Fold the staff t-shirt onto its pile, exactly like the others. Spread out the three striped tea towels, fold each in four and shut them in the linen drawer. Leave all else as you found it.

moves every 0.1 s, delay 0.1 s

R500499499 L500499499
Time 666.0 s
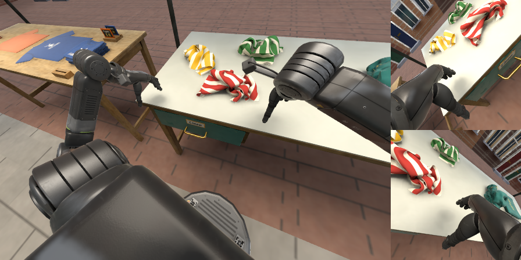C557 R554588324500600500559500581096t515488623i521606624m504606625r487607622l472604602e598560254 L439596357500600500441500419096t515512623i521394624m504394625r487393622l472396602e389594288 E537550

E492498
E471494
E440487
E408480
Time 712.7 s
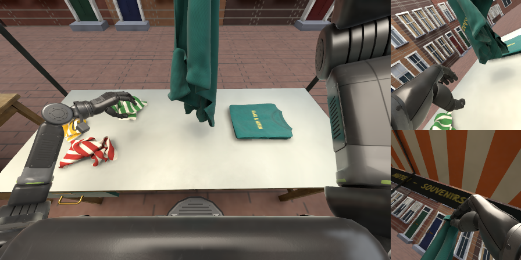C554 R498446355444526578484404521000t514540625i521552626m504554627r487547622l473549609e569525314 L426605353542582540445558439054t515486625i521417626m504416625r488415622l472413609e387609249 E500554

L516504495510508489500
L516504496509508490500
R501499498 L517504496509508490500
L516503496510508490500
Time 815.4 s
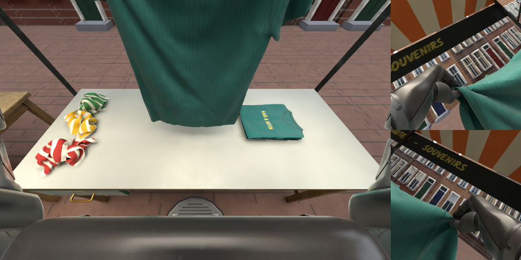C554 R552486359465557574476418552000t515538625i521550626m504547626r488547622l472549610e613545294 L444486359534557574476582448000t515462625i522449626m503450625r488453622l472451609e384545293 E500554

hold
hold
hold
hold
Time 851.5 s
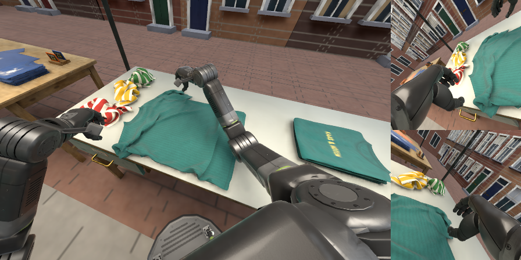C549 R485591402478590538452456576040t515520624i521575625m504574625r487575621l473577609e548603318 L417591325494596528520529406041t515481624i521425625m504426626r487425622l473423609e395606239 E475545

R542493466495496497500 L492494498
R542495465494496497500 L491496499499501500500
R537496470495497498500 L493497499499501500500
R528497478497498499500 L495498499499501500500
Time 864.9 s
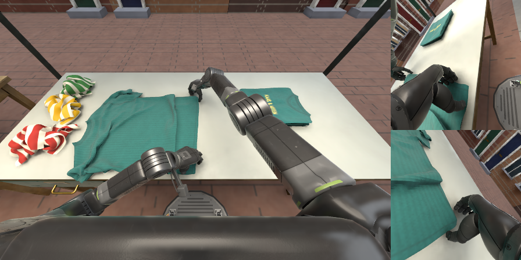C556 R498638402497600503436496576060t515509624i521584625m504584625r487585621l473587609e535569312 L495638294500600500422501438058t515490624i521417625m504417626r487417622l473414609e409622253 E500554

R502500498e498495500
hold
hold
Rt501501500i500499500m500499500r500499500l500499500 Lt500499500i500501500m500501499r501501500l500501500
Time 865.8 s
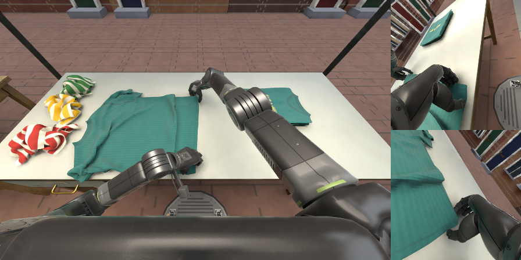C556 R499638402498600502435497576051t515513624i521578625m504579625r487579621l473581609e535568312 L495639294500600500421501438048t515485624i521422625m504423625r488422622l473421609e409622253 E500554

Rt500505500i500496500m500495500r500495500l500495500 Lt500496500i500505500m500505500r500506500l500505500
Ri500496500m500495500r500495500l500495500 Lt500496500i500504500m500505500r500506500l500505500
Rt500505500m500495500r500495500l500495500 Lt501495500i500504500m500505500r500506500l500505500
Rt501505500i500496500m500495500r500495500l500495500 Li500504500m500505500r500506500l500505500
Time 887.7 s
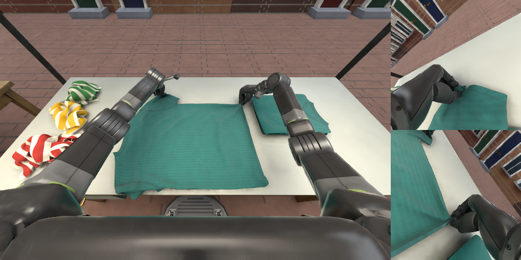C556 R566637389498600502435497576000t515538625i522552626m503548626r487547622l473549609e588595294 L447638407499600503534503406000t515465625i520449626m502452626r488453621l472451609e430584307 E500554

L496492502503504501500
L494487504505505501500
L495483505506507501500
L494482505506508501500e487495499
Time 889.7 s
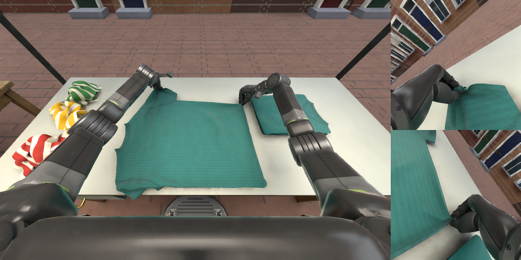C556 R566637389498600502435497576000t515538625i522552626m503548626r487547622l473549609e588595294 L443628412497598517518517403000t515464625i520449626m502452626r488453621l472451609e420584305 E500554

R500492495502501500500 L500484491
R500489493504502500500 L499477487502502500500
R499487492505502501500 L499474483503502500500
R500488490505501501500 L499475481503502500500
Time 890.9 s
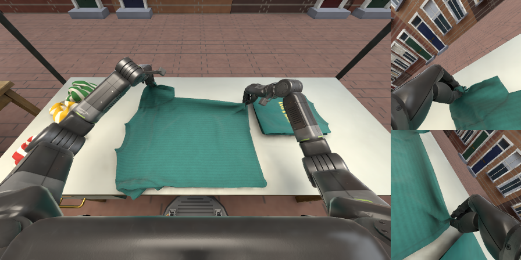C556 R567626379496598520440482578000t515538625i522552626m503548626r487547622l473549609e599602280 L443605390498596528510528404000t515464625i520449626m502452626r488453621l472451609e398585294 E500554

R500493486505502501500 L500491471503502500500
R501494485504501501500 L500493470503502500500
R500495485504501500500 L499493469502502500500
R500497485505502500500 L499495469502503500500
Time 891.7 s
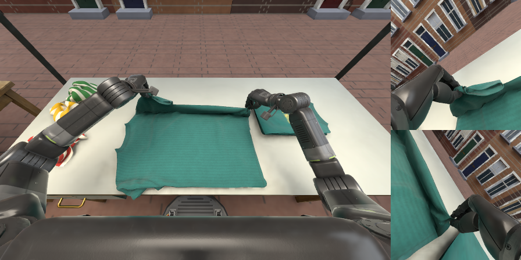C556 R567623368496594533444471578000t515539625i522552626m503548626r487547622l473549609e605607265 L443601365500593536504536407000t515464625i520449626m502452626r488453621l472451609e384586279 E500554

R500501486505502501500 L500509470502502500500
R500502486504501501500 L500510471502502500500
R500503487504501500500 L500511472503502501500
R500504487504502500500 L500514473503502501500
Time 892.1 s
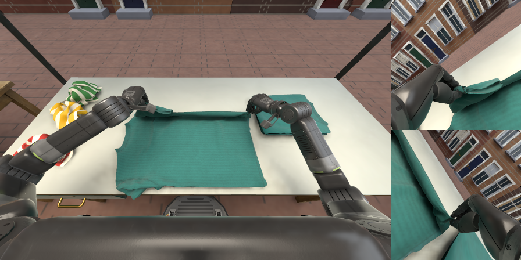C556 R567624363496592539447466577000t515539625i522552626m503548626r487547622l473549609e607609257 L443605353501592539501539408000t516464625i520449626m502452626r488453621l472451609e379587270 E500554

R500505488504502500500 L500516474502502500500
R500506488504502501500 L499519475502502500500
R500507489505501501500 L500520476502502500500
R501507490505501501500 L500521478503502500500
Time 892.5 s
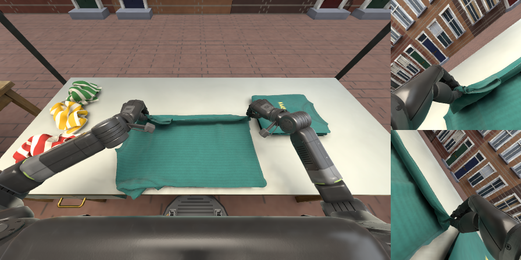C556 R567627358497590544449461576000t515539625i522552626m503548626r487547622l473549609e607612250 L443613343501590543498543410000t516464625i520449626m502452626r488453621l472451609e375588260 E500554

R501508490504502500500 L500522479503502500500e493498481
R500509491504502500500 L500523480502503500500
R500509492504502500500 L500524482502503500500
R500509493505501500500 L499526484502502500500
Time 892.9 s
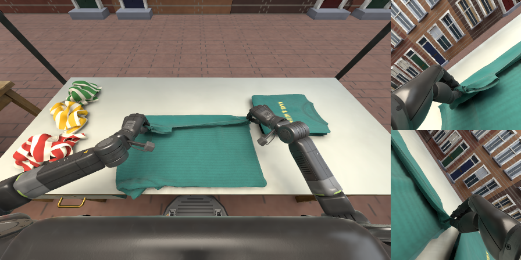C556 R567630355498586550451455575000t515539625i522552626m503548626r487547622l473549609e606614242 L443622335503589546495546412000t516464625i520449626m502452626r488453621l472451609e372587252 E500554

R500509493504501500500 L499525485503502500500
R500509494503501501500 L500521488
R500507496503501501500 L500516492501501500500
Rt504533484 L500509497
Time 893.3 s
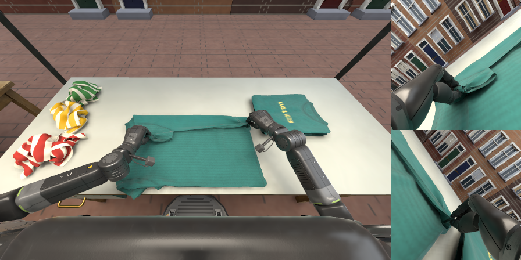C556 R567634352498583555453450573000t515539625i522552626m503548626r487547622l473549609e603616235 L443632329504587549493550413000t516464625i520449626m502452626r488453621l472451609e371589245 E500554

hold
hold
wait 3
R501501502 L501499502
L501499503
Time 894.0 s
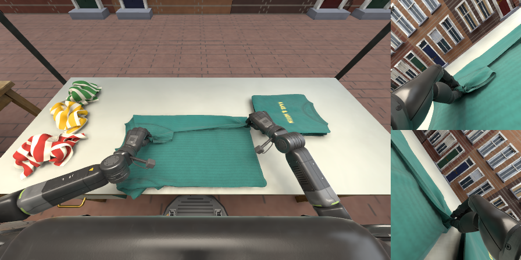C556 R567634352498583556453450572000t515539625i522552626m503548626r487547622l473549609e603616235 L443633328505587549493550413000t516464625i520449626m502452626r488453621l472451609e372589244 E500554

hold
L500500501
hold
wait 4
R500500506
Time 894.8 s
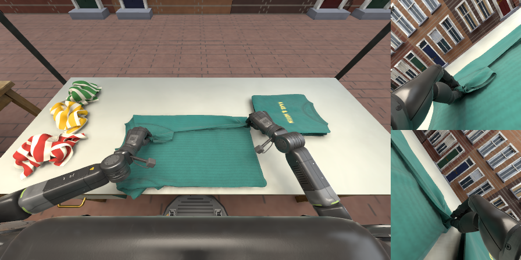C556 R568634352498583556453450572000t515539625i522552626m503548626r487547622l473549609e603616235 L444633329505587549493550413000t516464625i520449626m502452626r488453621l472451609e372590245 E500554

R500500511
R500500510
hold
hold
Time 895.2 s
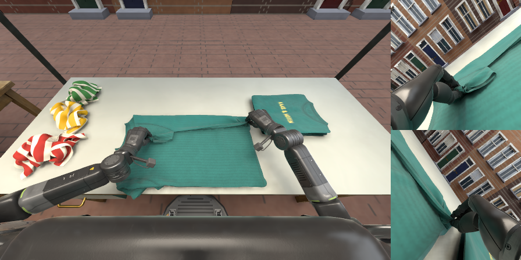C556 R568634355498583556453450572000t515539625i522552626m503548626r487547622l473549609e603616238 L444633329505587549493549413000t516464625i520449626m502452626r488453621l472451609e372590245 E500554

hold
Lm503509495
Rt503522490i498489495m501498497r500506501l498506501 Lt502477490i500511495m502502497r500496500l499494501
Rt501500497i499508500m501511500r499515501l498517501 Lt500498497i501493499m501489499r499487501l498485501
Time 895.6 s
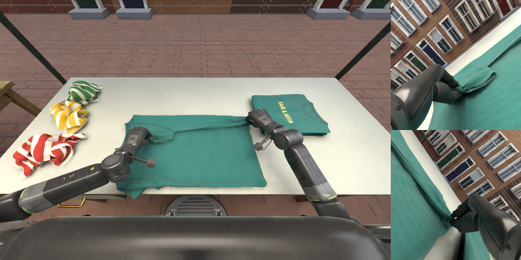C556 R568634355498583556453450572000t515539625i522553626m503549626r487548622l472550610e603616238 L444633329505587549493550413000t516463625i521448626m504451626r488452621l472450609e372590245 E500554

Rt500484500i499517500m500519500r499523500l500519500 Lt499513499i500483500m500480500r499477501l499478500
Rt500481500i500518499m501517500r500518499l501515499 Lt498517500i499481499m500482500r500482500l501484500
Rt500483501i500514499m500513499r501510499l500510499 Lt499516501i500485500m500486500r501491499
Rt500493500i500505499m500507500r501504500l500506499 Lt500507501i500494500r501495499l501495499
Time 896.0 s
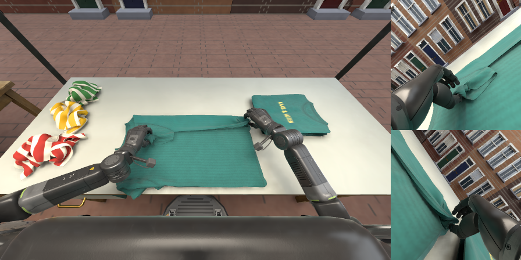C556 R568634355498583556453450572032t515523624i521571625m504568625r487570622l472571610e603616238 L444633329505587549493550413032t515477624i521429625m504431625r487431622l472429610e372590245 E500554

Rt500499500i500501500 Lt500501500i500499500m500497500r500496500
hold
hold
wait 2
R502490498 L499491498
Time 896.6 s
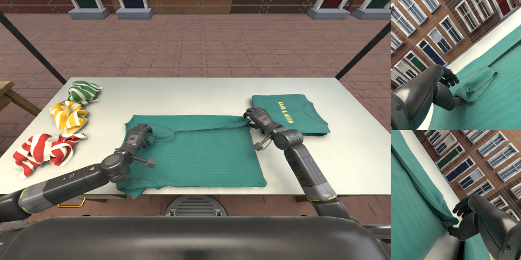C556 R568634355498583556453450572035t515522624i521572625m504572625r487572622l472574609e603616238 L444633329505587549493550413035t515478624i521428625m504428625r487428621l472426609e372590245 E500554

R504481496 L498482496
R507473493 L497474494
R508471491 L496472493
R508472490499500500500 L494474493500502501500
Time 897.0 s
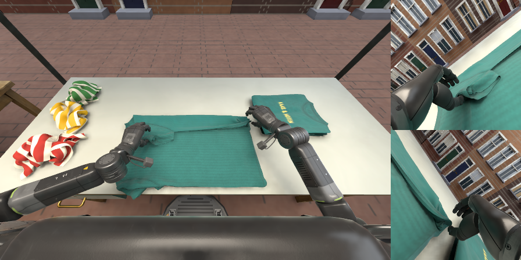C556 R569628354498583556453450572035t515522624i521572625m504572625r487572622l472574609e606614237 L443627327505587549493550413035t515478624i521428625m504428625r487428622l472426609e370586244 E500554

R507477490497499500500 L493479494498504501500
R508482490494498501500 L491484494495509502500
R508485489492497502500 L489486495493512503500
R508487489492497502500 L488487495492514503500
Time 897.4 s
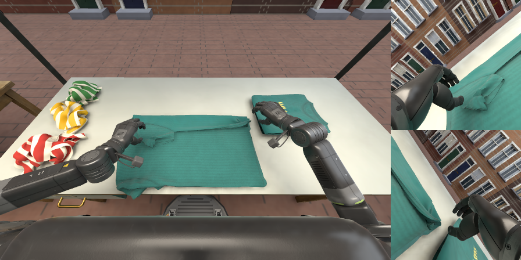C556 R573617348496586551452454574035t515522624i521572625m504572625r487572622l472574609e614606237 L439617324507589545484545412035t515478624i521428625m504428625r487428622l472426609e363568243 E500554

R508488488492496502500 L486488495492514503500
R508489488491496502500e516480499 L484489494492514503500
R508490487491496502500 L482490494492514503500
R507491487491497502500 L480491494492515503500
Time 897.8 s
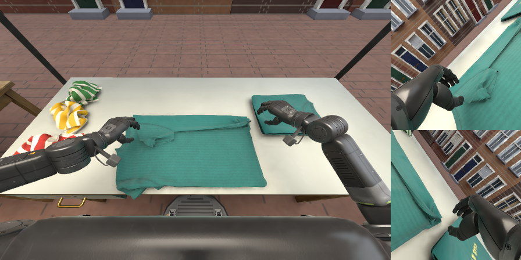C556 R576613343491591540449461577035t515522624i521572625m504572625r487572622l472574609e621598236 L433613321510594532464534413035t515478624i521428625m504428625r487428622l472426609e361547238 E500554

R507493486491497502500 L479493494492514503500
R508494486491496502500 L478493495492514503500
R508496486492496502500 L478494496493513502500
R506497488493497502500 L482496498494511502500
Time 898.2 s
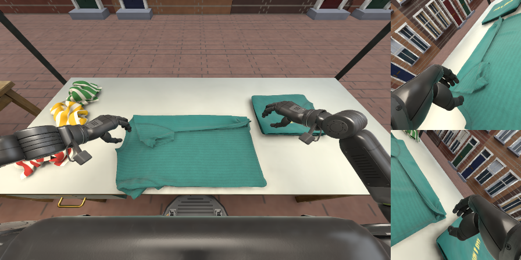C556 R579610336487595528446470578035t515522624i521572625m504572625r487572622l472574609e626591234 L424610318511597520445523419035t515478624i521428625m504428625r487428622l472426609e366523240 E500554

R504499491494498501500 L488498499495509501500e529446534
R503499495 L494499500e520469523
L498500500499502500500
L499500500
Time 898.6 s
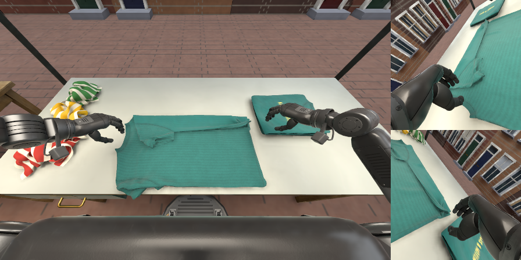C556 R580610332485597521444474579035t515522624i521572625m504572625r487572622l472574609e626589233 L420609317511598513437518424035t515478624i521428625m504428625r487428622l472426609e374508249 E500554

hold
hold
R500500501
R499500502t500502500i500498500m500497500r500497500l500497500
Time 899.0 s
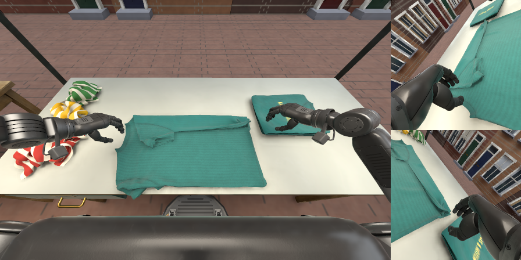C556 R580610332485597521444474579035t515522624i521572625m504572625r487572622l472574609e627589233 L420609317511598513437517425035t515478624i521428625m504428625r487428622l472426609e374508249 E500554

R496501512499504500500t500505500i500495500m500495500r500494500l500494500
R491503524497508499500i500495500m500495500
R486506535495512498500t500504500i500495500m500495500r500496500l500496500e493508541
R483509542494514498500t500503500i500496500e482519550
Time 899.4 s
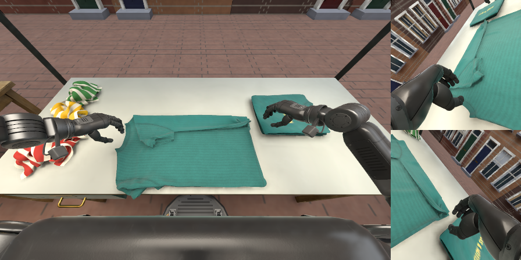C556 R578611338488597519450477584026t515526624i521567625m504567626r488566622l472568609e627589239 L420609317511598513437517424035t515478624i521428625m504428625r487428622l472426609e374508250 E500554

R482511543494516498500e474524551
R482512541495516497500t501510498i500494499m500497499e470523548
R484514536495516497500t500499500i500499500m500500499
R485516532495516497500t500499501i500501500m500501500
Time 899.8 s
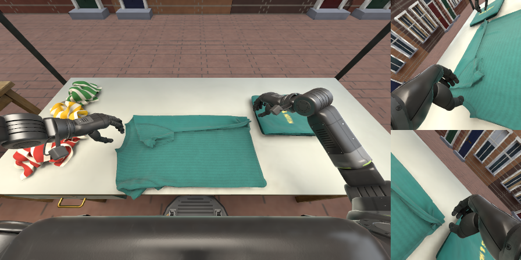C556 R571616355495599513469486594015t516532623i521562625m504563625r488565622l472567609e618597259 L420610317511599513437517424035t515478624i521428625m504428625r487428622l472426609e374508249 E500554

R486520528495514498500
R487525525495512499500
R488530523496510499500
R489533521496509499500
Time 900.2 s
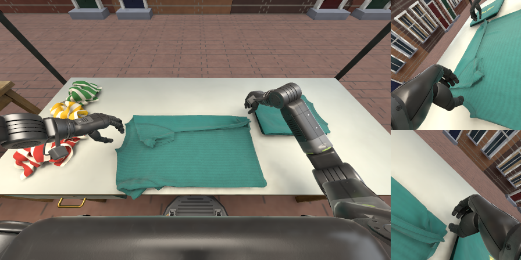C556 R565627367499600505489495599020t515529625i521564625m504564625r488565622l472567609e603604274 L420610317511599513437517424035t515478624i521428625m504428625r487428622l472426609e374508249 E500554

R492529515496509499500
R496520508497508500500
R498511496498505500500
R500505484
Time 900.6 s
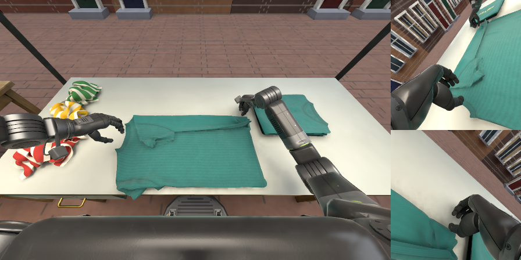C556 R563636371500600500500500600020t515529625i521564625m504564625r488565622l472567609e596607277 L420610317511599513437517424035t515478624i521428625m504428625r487428622l472426609e374508249 E500554

R501502476
R501501472
R501501471
R500500472
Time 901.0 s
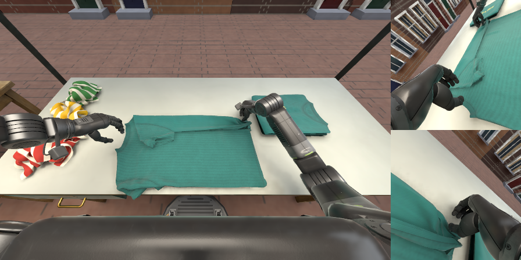C556 R563637362500600500500500600020t515529625i521564625m504564625r488565622l472567609e599608272 L420610317511598513437517424035t515478624i521428625m504428625r487428622l472426609e374508249 E500554

R501500472
R500500471
R500500470
R501500470
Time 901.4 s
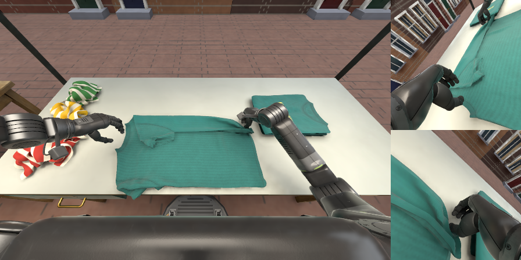C556 R562637350500600500500500600020t515529625i521564625m504564625r488565622l472567609e604610262 L420610317511598513437517424035t515478624i521428625m504428625r487428622l472426609e374508249 E500554

R501500470t499500500
R500500470
R500500471
R501499472
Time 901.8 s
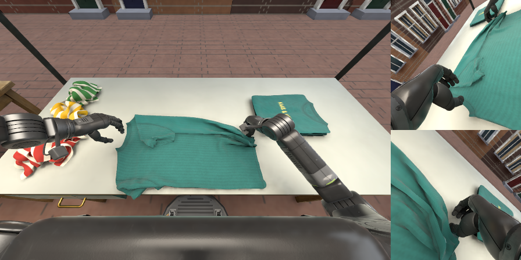C556 R563637337500600500500500600020t515530625i521564625m504564625r488565622l472567609e609609253 L420610317511598513437517424035t515478624i521428625m504428625r487428622l472426609e374508249 E500554

R501497474501500500500e513492479
R502492476503500500500t500499499
R504483476504499500500t500499500
R505475478504500500500
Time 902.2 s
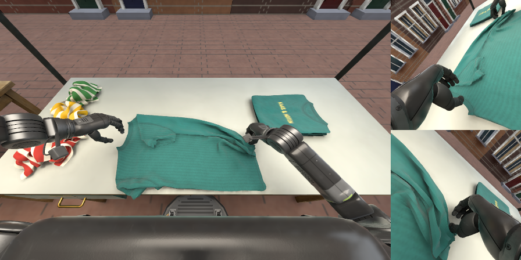C556 R563635326500600503500497600020t515530624i521564625m504564625r488565622l472567609e614606244 L420610317511598513437517424035t515478624i521428625m504428625r487428622l472426609e374508249 E500554

R505474483504500500500
R504480488503500500500
R503488494
hold
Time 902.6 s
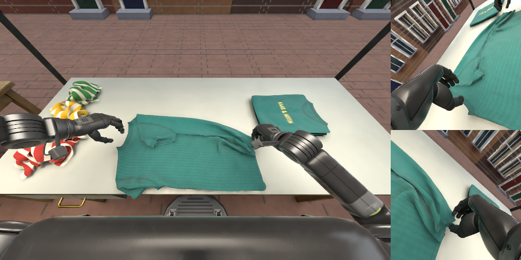C556 R565625320500600509500491600021t515529625i521564625m504564625r488565622l472567609e619600238 L420610317511598513437517424035t515478624i521428625m504428625r487428622l472426609e374508250 E500554

hold
hold
hold
hold
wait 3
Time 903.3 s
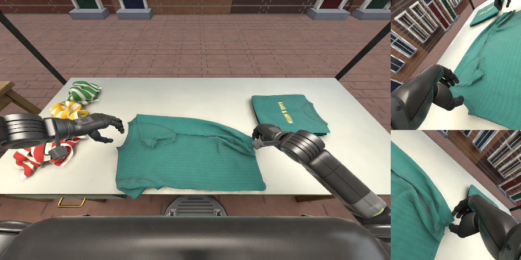C556 R565625320500600509500491600021t515529625i521564625m504564625r488565622l472567609e620600237 L420610317511598513437517424035t515478624i521428625m504428625r487428622l472426609e374508249 E500554

hold
R497504513498495500500t500505500i500496500m500496500r500495500l500496500
R494509525495490500500t500506500i500495500m500495500r500494500l500495500
R492512532494488500500t500506500i500495500m500495500r500494500l500495500
R492511530495489499500t500505500i500495500m500495500r500494500l500495500
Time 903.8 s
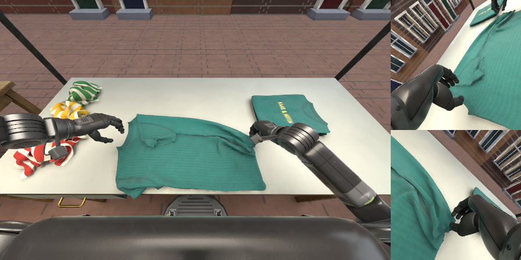C556 R564627326500600504491496599012t515533625i521560625m504561625r487560622l472563609e619601243 L420610317511598513437517424035t515478624i521428625m504428625r487428622l472426609e374508250 E500554

R495507519497493500500t500505500i500495500m500495500r500494500l500495500
R498502507499497500500t500505500i500495500m500495500r500494499l500495500
Rt500506500i500494500m500495500r500495499l500495500
Rt500502500i500498500m500499500l500495500
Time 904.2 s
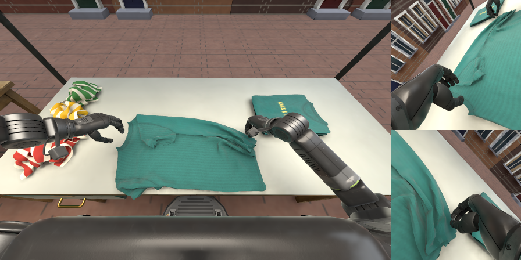C556 R562630332500600500482500598000t515540625i521554626m504554626r487552621l472556609e616602251 L420610317511598513437517424035t515478624i521428625m504428625r487428622l472426609e374508249 E500554

R501499500t501510497i499494498m500497499
Rt502520491i499489495m501494497
Rt504529486i499484493m501491496
Rt503521491i499487495m500495498
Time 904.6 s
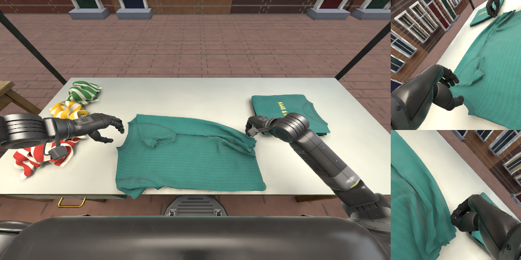C556 R562630332500600500482500598000t515546623i523551625m504551624r487551621l472553609e616602251 L420610317511598513437517424035t515478624i521428625m504428625r487428622l472426609e374508249 E500554

Rt501509496i497493497m500498499
Rt500496501i496501500m500499500
Rt501494501i499501500m500499500
R500501501t501495501
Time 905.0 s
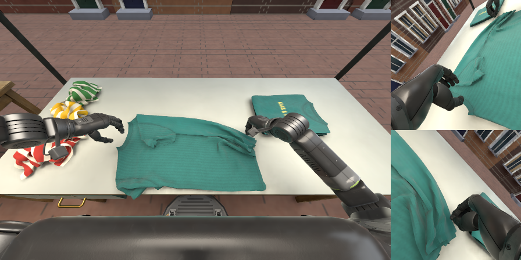C556 R562630332500600500482500598000t513549621i522551625m504551625r487551621l472553609e616602251 L420610317511598513437517424035t515478624i521428625m504428625r487428622l472426609e374508249 E500554

R500505501i500500501m500500501
R500508501t500496501i501500501m500501500
R500511501m500501500
R500512501t500496500i500501500
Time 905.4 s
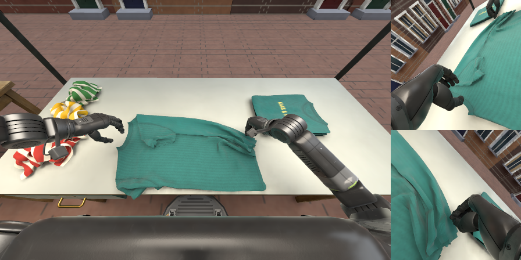C556 R562632332500600501482500598000t513548621i523551626m503551625r487551621l472553609e616603250 L420610317511598513437517424035t515478624i521428625m504428625r487428622l472426609e374508249 E500554

R500513502i500501500
R499511502
R499509501t501502500i500500499m500499500r500496500l500496500
R500506501t503514495i499494497m500496499
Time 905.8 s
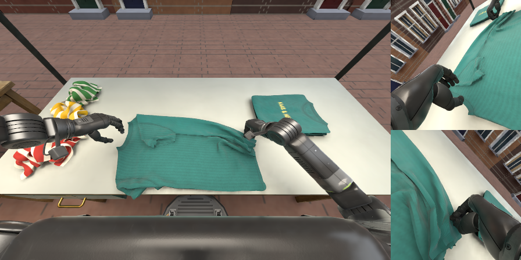C556 R561637333500600500482500598000t513546620i522549625m503551625r487551621l472553609e615604249 L420610317511598513437517424035t515478624i521428625m504428625r487428622l472426609e374508249 E500554

Rt505524489i498489494m501493497
Ri498489494m501493496r500499500
hold
Rt504520490i496494496
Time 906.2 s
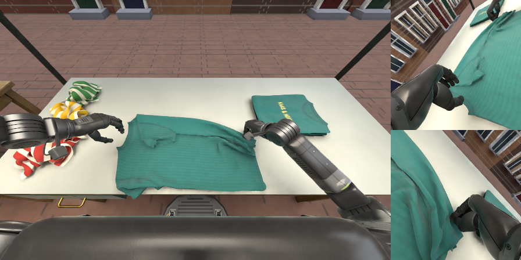C556 R561638333500600500482500598000t514553619i524544623m503550625r487547621l472549609e614605249 L420610317511598513437517424035t515478624i521428625m504428625r487428622l472426609e374508249 E500554

Rt503515492
R500500503i496494497
R500500507t504511494m502495498
R501499512i496493496
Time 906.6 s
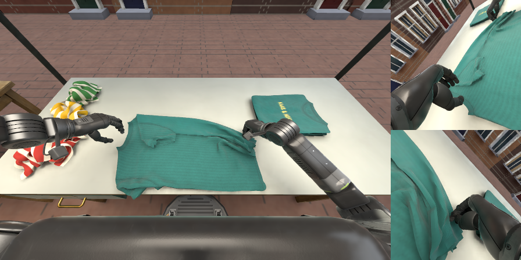C556 R561639334500600500482500598000t514560617i523545623m503548624r487547621l472549609e614605250 L420610317511598513437517424035t515478624i521428625m504428625r487428622l472426609e374508249 E500554

R502499515
R501500517i496491496
R501500518i496491496
R501500518i497490495
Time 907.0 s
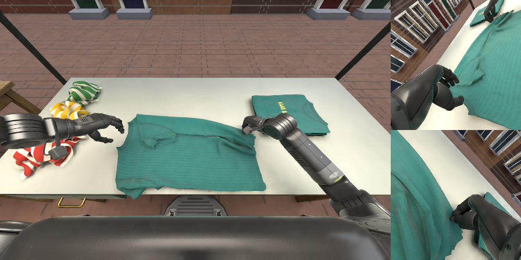C556 R561639340500600500482500598000t514560617i521547624m504549624r487547621l472549609e612606253 L420610317511598513437517424035t515478624i521428625m504428625r487428622l472426609e374508249 E500554

R501499518t505510494i499489494
R501499518
R501500518
R501500518
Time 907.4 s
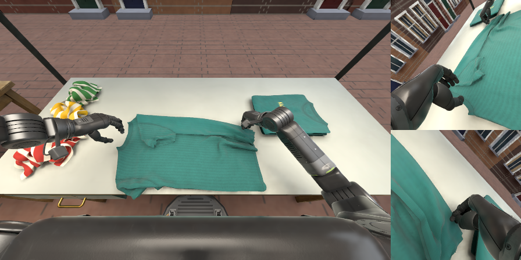C556 R562638347500600500482500598000t514560617i522545623m504549624r487547621l472549609e609606259 L420610317511598513437517424035t515478624i521428625m504428625r487428622l472426609e374508249 E500554

R501499518
R502499518
R501500518
R501499518
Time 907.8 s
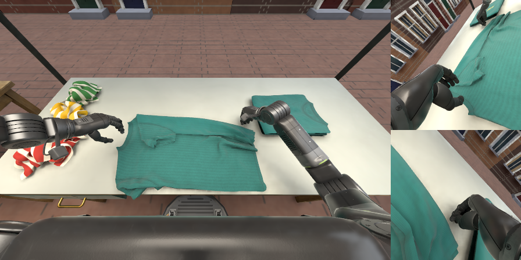C556 R562639356500600500482500598000t515560617i522545623m504549624r487547621l472549609e606607266 L420610317511598513437517424035t515478624i521428625m504428625r487428622l472426609e374508249 E500554

R501499517r500504500l500502500
R501499517t502503499i499495496m500497497l500504500
R501499517t500495504i500499499m499499499
R501499516t499487507i500504500m499502500
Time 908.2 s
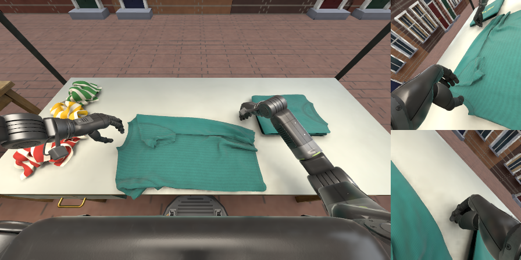C556 R562638362500600500482500598000t515561617i522545622m504549624r487550621l472552609e603606270 L420610317511598513437517424035t515478624i521428625m504428625r487428622l472426609e374508249 E500554

R501500512t499484508i500505501m500503501
R501499508i500504500
Rt499485506i501503500
Rt498484506i501502501m500501501
